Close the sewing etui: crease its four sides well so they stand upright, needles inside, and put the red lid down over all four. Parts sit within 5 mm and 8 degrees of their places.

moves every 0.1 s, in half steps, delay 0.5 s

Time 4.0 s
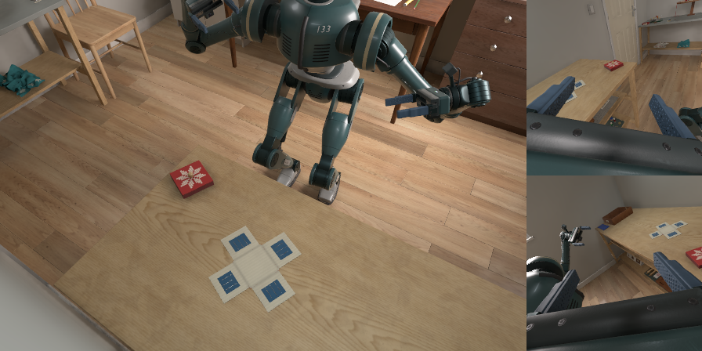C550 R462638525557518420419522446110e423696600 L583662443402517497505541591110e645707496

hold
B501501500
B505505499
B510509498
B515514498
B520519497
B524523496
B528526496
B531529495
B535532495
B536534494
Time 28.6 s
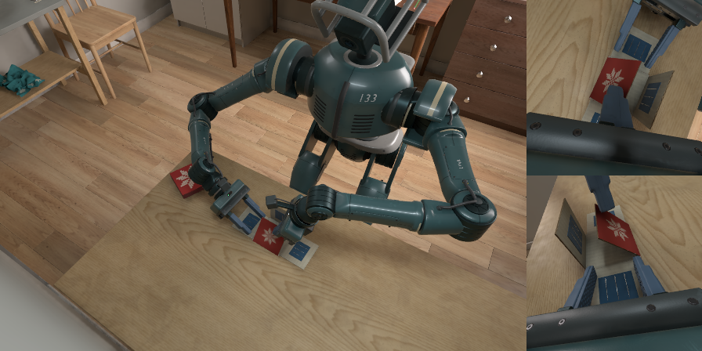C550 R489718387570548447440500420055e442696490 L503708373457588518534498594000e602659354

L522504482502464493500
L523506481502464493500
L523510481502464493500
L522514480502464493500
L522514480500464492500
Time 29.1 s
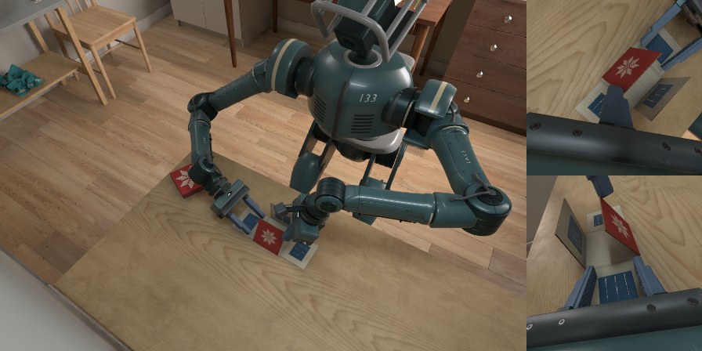C550 R489718387570548447440500420055e442696490 L509706368459591504501496600000e606653354

L523512481500466492500
L523512484502466493500
L523514481502464493500
L523514481502464493500
L522514482502464493500
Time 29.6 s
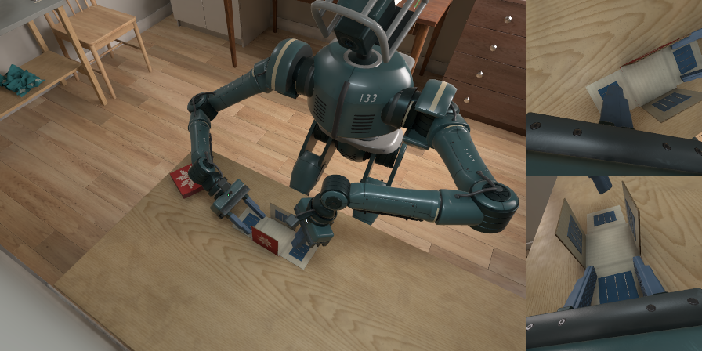C550 R489718387570548447440500420055e442696490 L516708363466594492467496594000e608651355

L525514482500464492500e496490501
L523518484499468493500
L515530489499478493500
L507544496499490493500
L499540499
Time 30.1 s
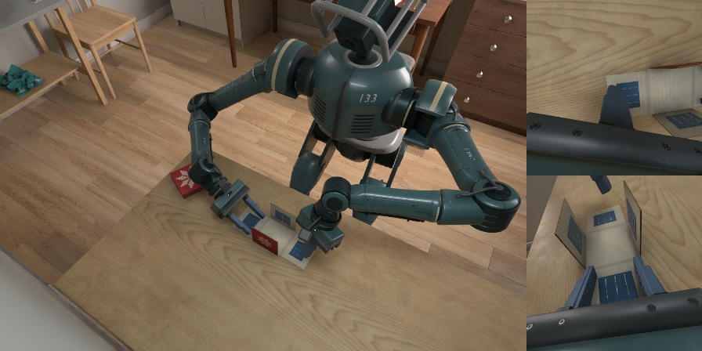C550 R489718387570548447440500420055e442696490 L522711358477596483438499578000e609651355

L497528500499500499500
L499514499
hold
hold
L493506510501498499500
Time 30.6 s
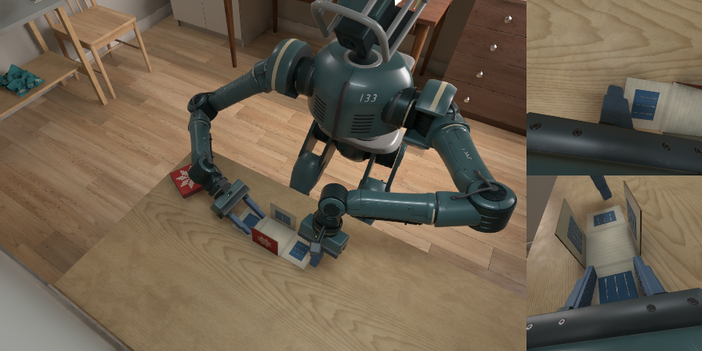C550 R489718387570548447440499420055e442696490 L527716355487597478421504561000e607652355

L489504518501496499500
L489500518
L493494510501500501500
L494484505
L493474507503500503500
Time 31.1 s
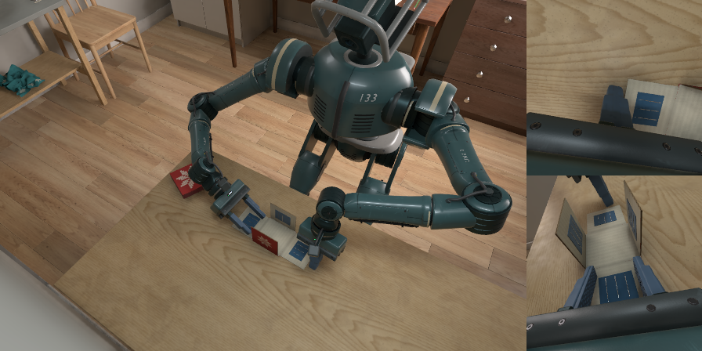C550 R489718387570548447440499420055e442696490 L527720355488597477421505561000e606653354

L487466509504502504500
L483462511503502506500
L478460515503502506500
L475462518504502504500
L471468522
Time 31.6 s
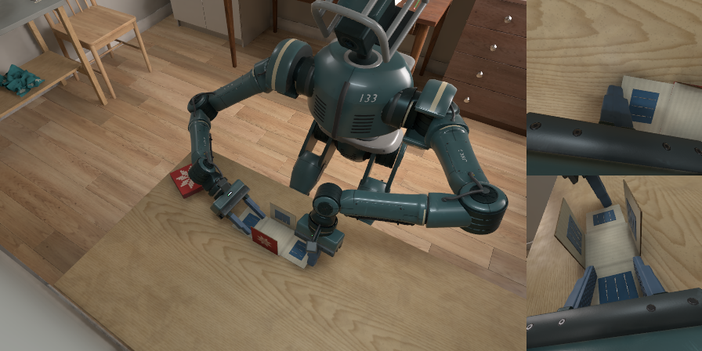C550 R489718387570548447440500420055e442696490 L526719357490597476419506559000e604652355

L467474523503500503500
L464482526
L462490527e461486509
L461498525
L462502524
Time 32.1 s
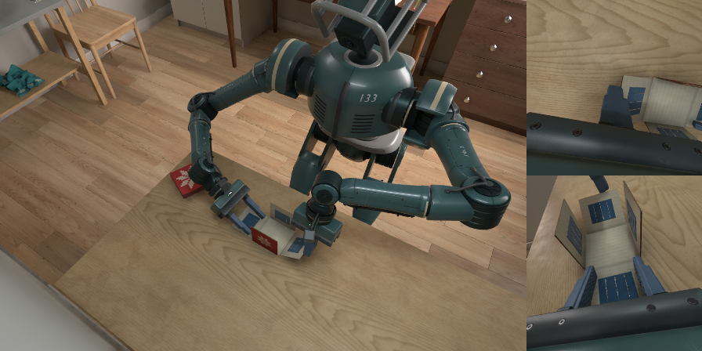C550 R489718387570548447440499420055e442696490 L522709360486597478419502559000e603648355

L464518523
L465530521
L468538521
L471538519
L477538513
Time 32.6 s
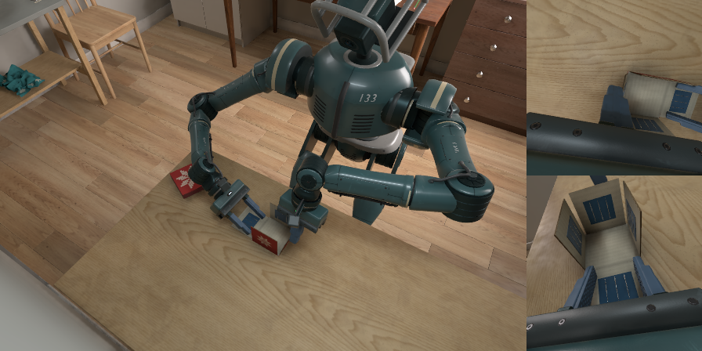C550 R489718387570548447440500420055e442696490 L513704366485597479419500559000e593645357

L484536509
L491534505
L494530503
L497520500
hold
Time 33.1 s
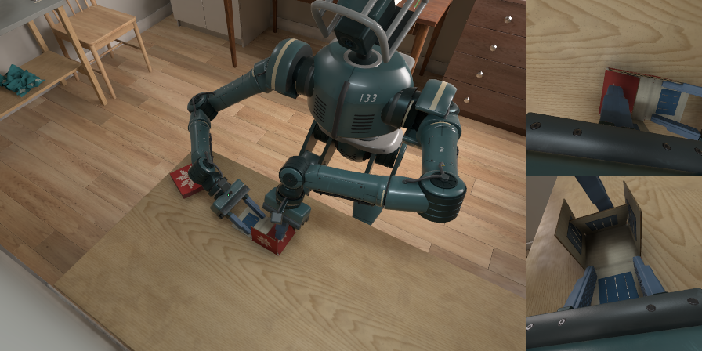C550 R489718387570548447440500420055e442696490 L504711372485597479419500559000e583649359

hold
hold
hold
hold
hold
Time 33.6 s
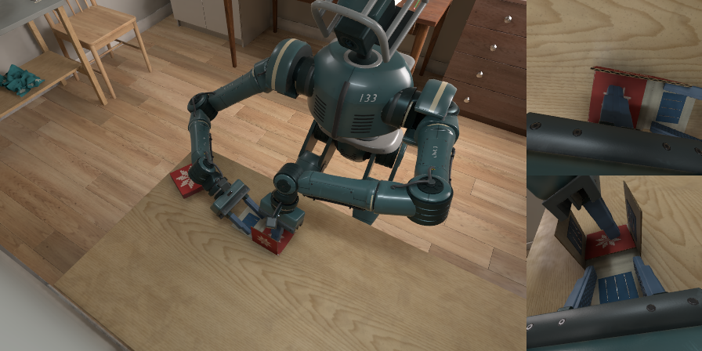C550 R489718387570548447440499420055e442696490 L502719374485597479419500559000e580653360

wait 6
L499502499
L499484499
L499458499
L499432499
L501420499500500500538
L509428492493500504500
L517448486484498509500
L523472481478496515500
L523490478478496518500e538478494
L521500481483496514500e533486494
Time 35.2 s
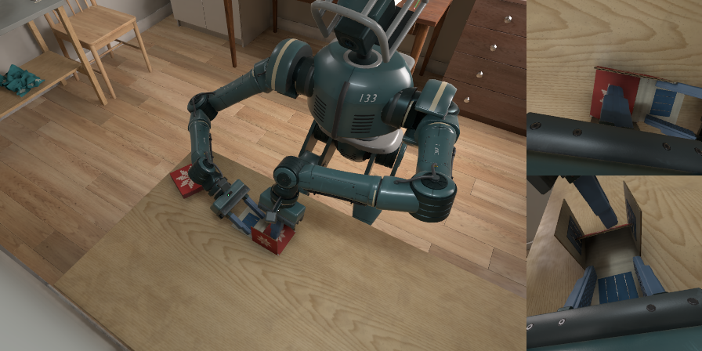C550 R489718387570548447440500420055e442696490 L502710374485597479419500559000e580649360

L516500488487498509500
L507502493493500504500
hold
hold
hold
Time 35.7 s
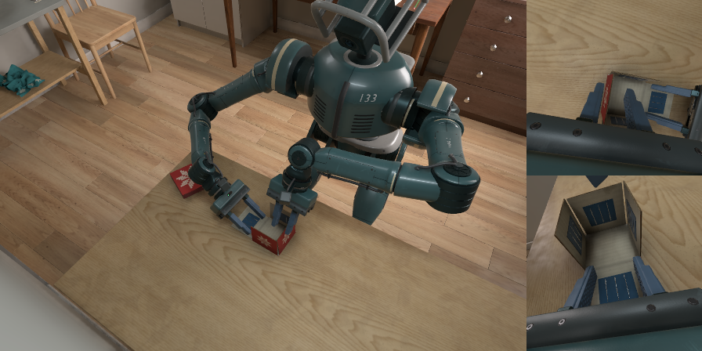C550 R489718387570548447440500420055e442696490 L506698370476591465418500557035e588640359

hold
hold
hold
L497502500
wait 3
R500506503 L497520500
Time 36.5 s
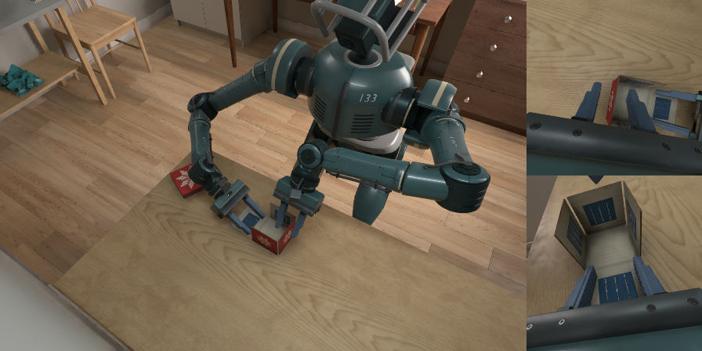C550 R489718387570548447440500420055e442696490 L509698368472587459418501557038e591640359

R496496507503500503460 L496538501500498500495
R483490514503500503460 L497544500
R470486520500500503460 L500542500
R464488526499498501460 L500538500
R462494527500498500467 L499532501501500501467
R462494527 L500520500
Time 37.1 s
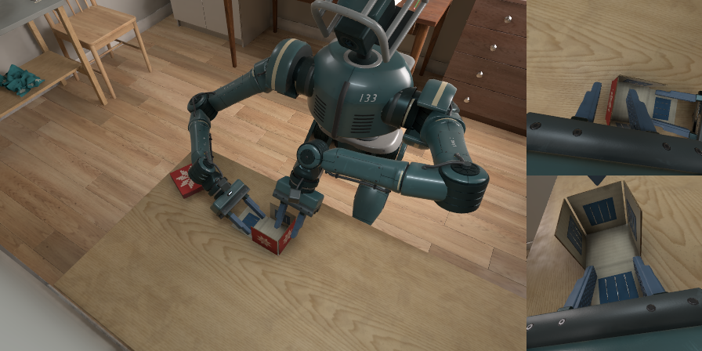C550 R489718387570549447440500420055e442696490 L508699368472587459418501557038e590641359

R465496527 L500508500
R475504518 L500504500
R488516508
R497522503 L500504500
R500522500
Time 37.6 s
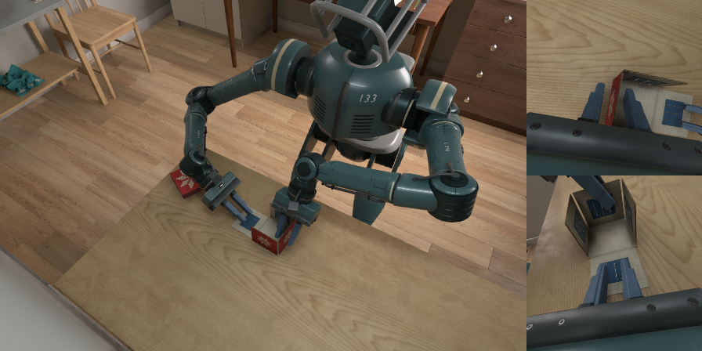C550 R482716392569550448440499420020e440693496 L508709368473587459417501556029e588646358

R501516499
hold
hold
R507506496 L500504500500500500504
R513504493
